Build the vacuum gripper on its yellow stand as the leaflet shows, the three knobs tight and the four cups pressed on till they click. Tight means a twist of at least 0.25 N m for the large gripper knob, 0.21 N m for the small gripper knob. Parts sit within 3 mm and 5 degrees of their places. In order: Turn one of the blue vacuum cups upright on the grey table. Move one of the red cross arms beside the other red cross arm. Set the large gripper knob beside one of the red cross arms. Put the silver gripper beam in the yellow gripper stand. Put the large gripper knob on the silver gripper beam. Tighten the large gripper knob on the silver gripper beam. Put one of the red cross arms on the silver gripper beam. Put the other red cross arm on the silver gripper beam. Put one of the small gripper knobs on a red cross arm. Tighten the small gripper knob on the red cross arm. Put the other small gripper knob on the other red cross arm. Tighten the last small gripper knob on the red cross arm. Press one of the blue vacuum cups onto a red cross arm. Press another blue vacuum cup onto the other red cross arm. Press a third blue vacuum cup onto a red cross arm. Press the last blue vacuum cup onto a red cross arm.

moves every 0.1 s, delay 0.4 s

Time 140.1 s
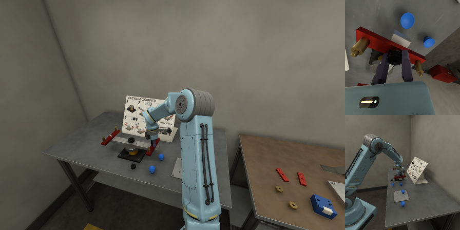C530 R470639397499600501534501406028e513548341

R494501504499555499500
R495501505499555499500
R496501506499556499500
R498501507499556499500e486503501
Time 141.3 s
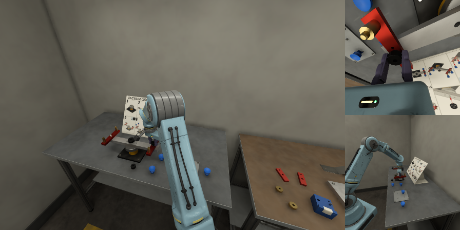C530 R466639402499600500419499559028e492548337

R507501500500558499500
R507501498500559499500
R506501497499557499500e486502494
R505501496499554499500e486502494
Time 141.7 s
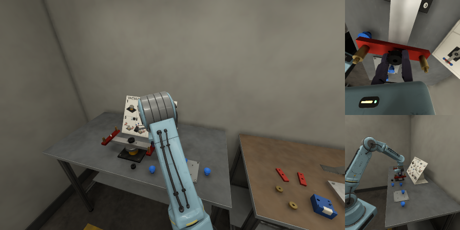C530 R468639404499600501495499600028e485549335

R503501497500537499500e489502495
R501501499500516499500
hold
hold
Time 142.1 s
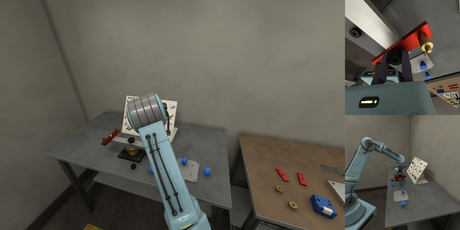C530 R471639403499600500574500567028e479549332

R500501500500499499516
hold
hold
hold
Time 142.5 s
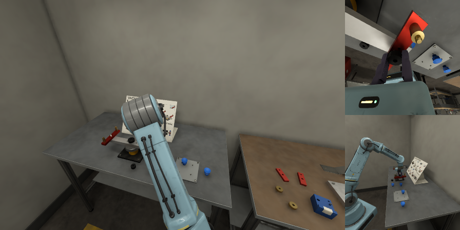C530 R471639402499600500588501547028e476550331

R500500501500499500500
R503500503499496500500
R504500505499488500500
R501500506500470500500
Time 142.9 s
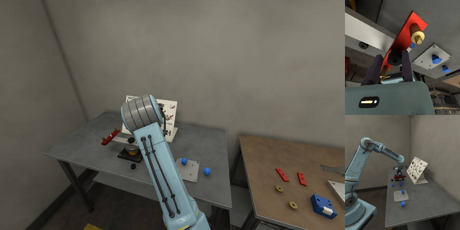C530 R472640402500600500588500548044e476550331

R495500506500454500500
R492500506500447501500
R490500504499442501500
R490500502500442500500
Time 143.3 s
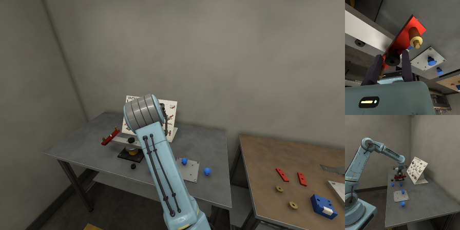C530 R472640403500600500580500560044e477550332

R489500500500442500500
R489500497499442501500
R490500495499441501500
R492500493500441500500
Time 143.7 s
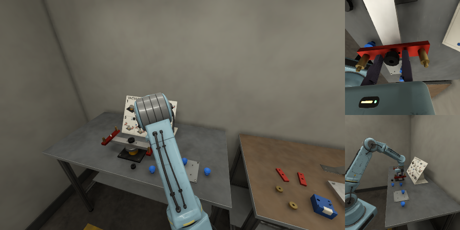C530 R469639405500600500509500600044e483550335

R494500491500441500500
R496500490500442501500e518496502
R498500489500443501500
R501500489499446500500
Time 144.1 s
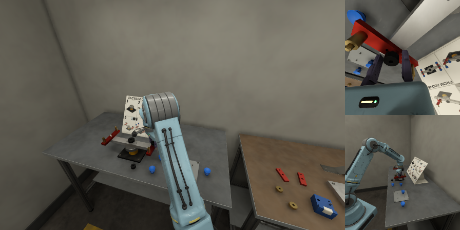C530 R464640404500600500428500570044e488550337

R502499492500453500500
R505500497500470500500
R506500500500487500460
R504500501500496500460
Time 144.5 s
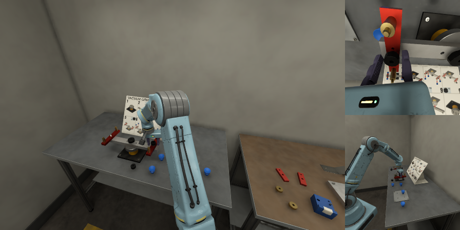C530 R463640399500600500401500489044e495548338

R501500500500499500460
R500500500
hold
hold
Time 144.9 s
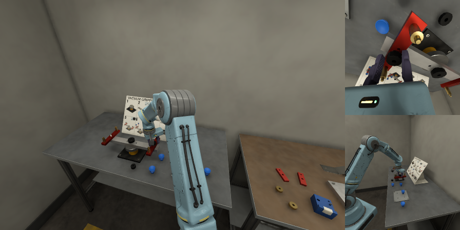C530 R465640398500600500412500453035e499547338

R499500500500506500500
R498500503500524500500
R498501505500541500500
R499501506500551500500
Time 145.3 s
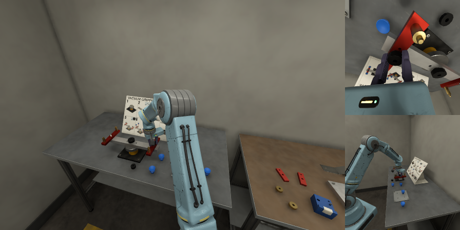C530 R465639398500600500412500452028e499547338

R500501507500555500500
R502501507500556499500
R503501506500558499500e487502499
R505501505500559499500e488502498
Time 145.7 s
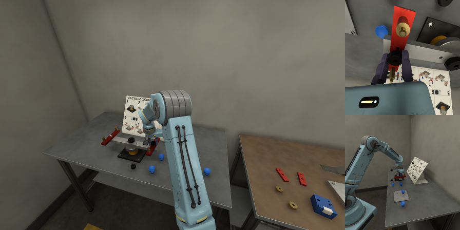C530 R465639400500600500400500494028e496547337

R506501504500557499500e486502497
R506501503500553498500e486502496
R506501501500547498500
R504500500500533499500
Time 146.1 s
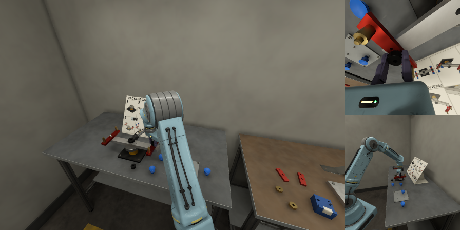C530 R466640403499600500431499573028e490548337

R503500499500522499500
R502500498500519499500
R502500497500517500500
R502500497500518500500
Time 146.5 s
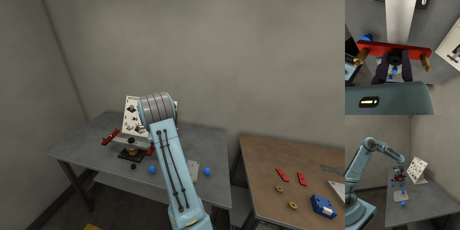C530 R468640404500600500499500600028e485549335

R501500497500516500500
R500500497499510500500
R500500497499505500500
hold
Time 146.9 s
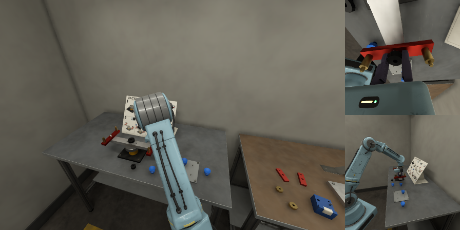C531 R469640403500600501525500597028e483549334

hold
R501500498
R501500499500502500515
R501500500
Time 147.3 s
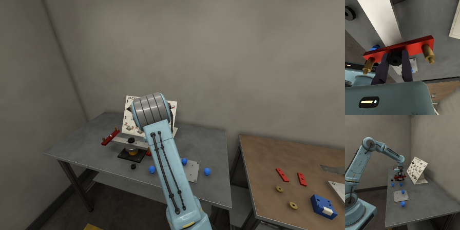C531 R469640403500600500535500594028e482549333

hold
hold
hold
hold
R500499500
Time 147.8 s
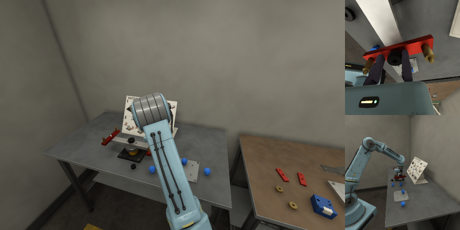C530 R470640404500600501537500593043e481549334

R501496502
R500489504500499500500
R499483506500497500500
R492479510500491499500
R484479514501485499505
R473484515502479499500
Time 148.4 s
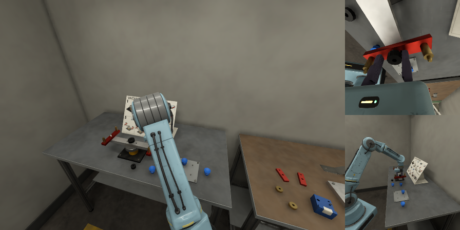C530 R470639404500600500537500593043e482549334

R464489512503473498500
R458496504503470498500
R457501494502469498500
R461507484502470497500
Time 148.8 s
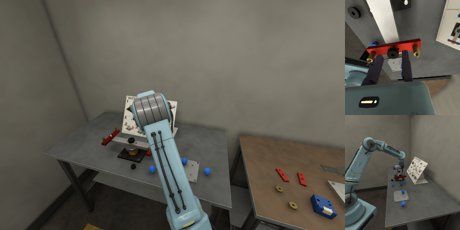C530 R465630409501600502521498598043e482550334

R464513478503470497500
R470518473502470496500
R476523469502469496500
R484528468502470496500
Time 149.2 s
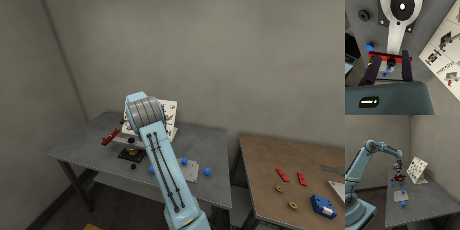C530 R447628409502600506475495597048e476553335

R492530468501471495500
R499530472501473495500e500497495
R502528476501476496500
R504521483500482497500
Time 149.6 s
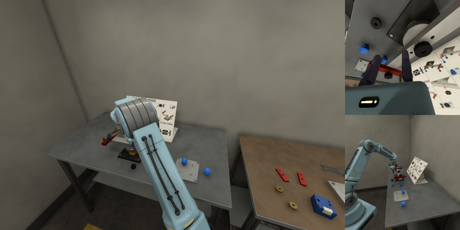C530 R435638397504599512434494575048e472552330

R503514488500488498500
R502507495
hold
R500500500
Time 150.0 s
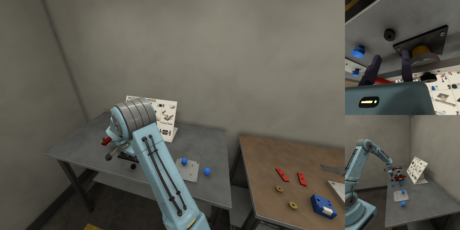C530 R434650385506599516410499544048e471550327

R500500500500500500500
hold
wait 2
R501504500500504499500
R501508501500508499500
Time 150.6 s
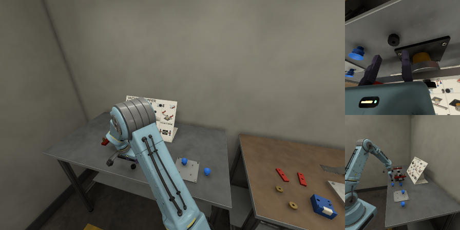C530 R435653383506598516407500537048e471550327

R501514502500512500500
R502518502500514500500
R502520501500511500500
R502520499500506500500
R503516499
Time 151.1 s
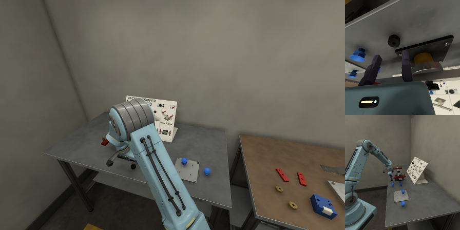C530 R435655383508598516409500542048e469551327

R503511498
R502506498
R502503499
hold
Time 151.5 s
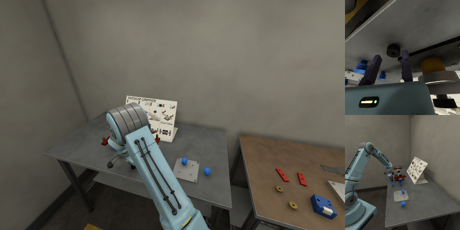C530 R436663384510599514417500556048e464556330

hold
R500500499500500500460
R500500499500500500460
R500500500500500500460
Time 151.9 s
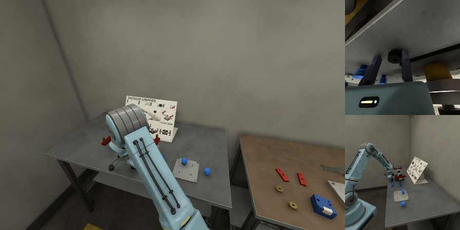C530 R437666383510598514417500556048e464557331

R500500500500500500464
hold
hold
hold
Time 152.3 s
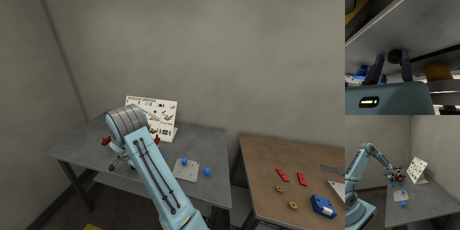C530 R437666383510598514417500556036e464557331

hold
R500498500
R500492500e501492501
R500484500e501483501
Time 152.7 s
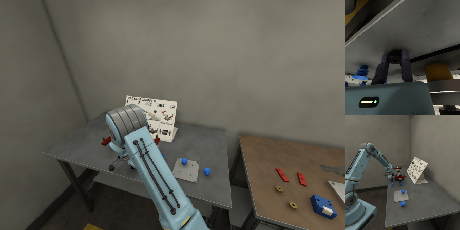C530 R437666383510598514417500556028e464557330

R500477501e501478500
R500473500e502476498
R500475500e502477498
R500480500e500480500
R500482501e500481500
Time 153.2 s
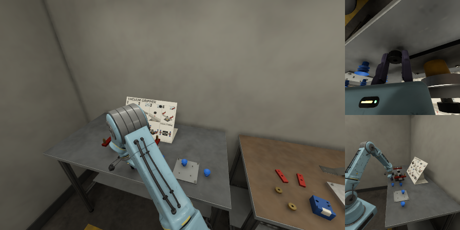C530 R437666383510598514417500556028e464557331

R500480500e500480500
R500484500e498482501
R500492500e497489503
hold
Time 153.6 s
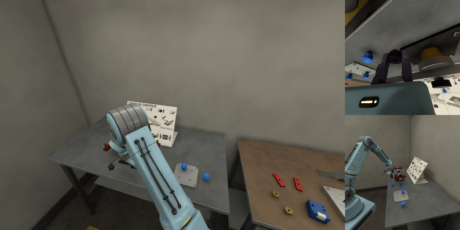C530 R437665383510598514417500556028e465556330

hold
R500500500
hold
hold
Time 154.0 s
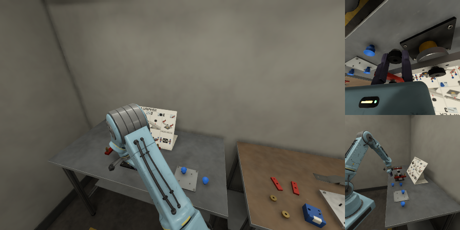C530 R437666383510598514417500556028e464557331

R499497501500497500500
R498494502500493500500
R495489504500487500500
R492485507500480500500
R489482509500474501500
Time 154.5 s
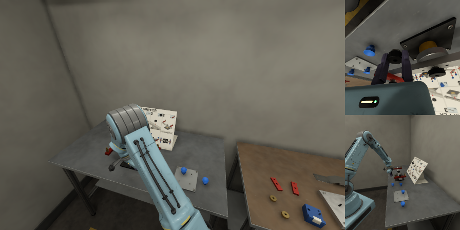C530 R437666383510598514417500556028e464557331

R488481511500472501500
R485482513500470500500
R483484514499471500500
R483486515499471500500
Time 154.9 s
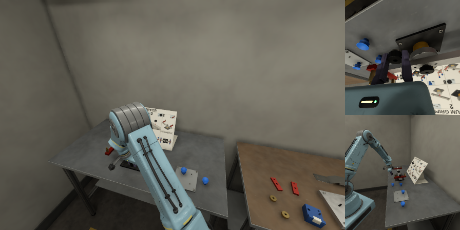C530 R435662385507598516408500539028e467555331

R482488516500470501500
R481491516500470501500
R480491517500469500500
R481493517500470500500
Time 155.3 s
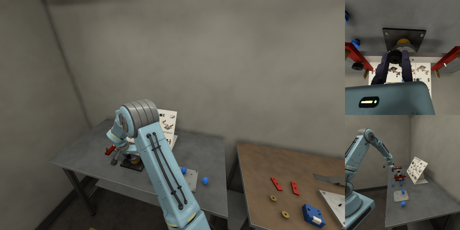C530 R428654390499599517400500496028e473555335

R480495517500470501500
R480497517500470501500
R480498517500470501500
R480499517500470500500
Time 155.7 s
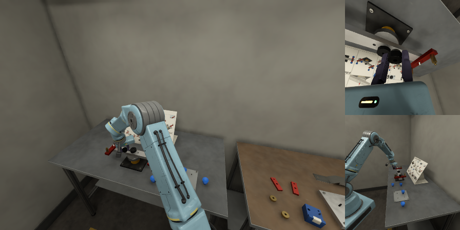C530 R420649398492599515413500451028e476559342

R480500517500470500500
R480502517500470501500
R480504517500470501500
R482506515500472500500
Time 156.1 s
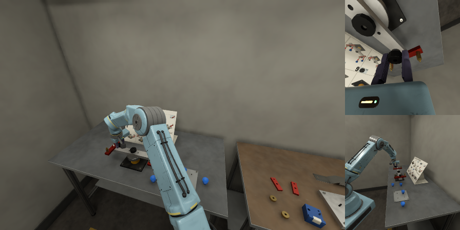C530 R412647405486598510444500417028e476568351

R483508514500474500500
R488509510500480501500
R492510507500486501500
R496508504500492500500
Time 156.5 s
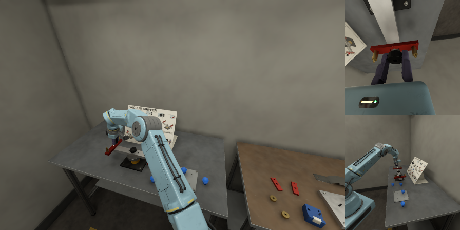C530 R403648413483598502486500401028e470582358

R498506502
R500503500
hold
hold
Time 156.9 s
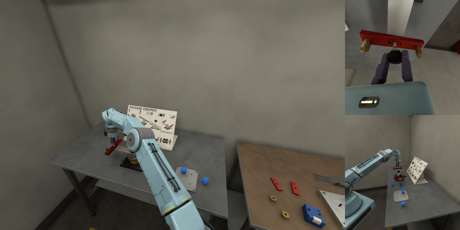C530 R397652418482598497517500402028e462598360

hold
hold
R500501500501500500500
R500503501
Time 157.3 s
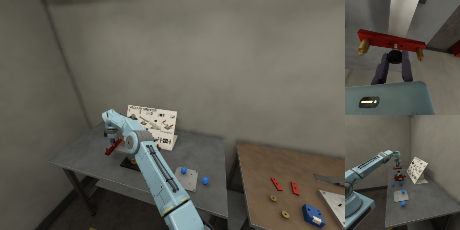C530 R397654418483598496520500402028e461601360

R500505501
R500507500500500501500
R500508500
R501507500
R500507500
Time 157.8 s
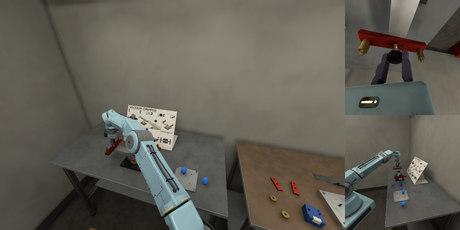C530 R397654418483598497520501402028e461600360

R500505500
hold
hold
R498501500500517499500
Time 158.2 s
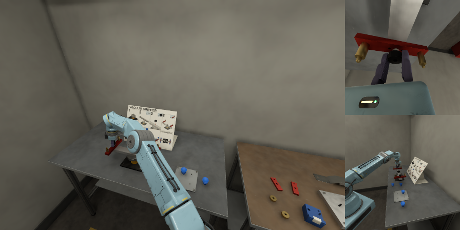C530 R397658418482598497520501402028e462600361

R496501500499535499500
R495501501499542499500
R495501502499544499500e486492487
R495501502499545499500
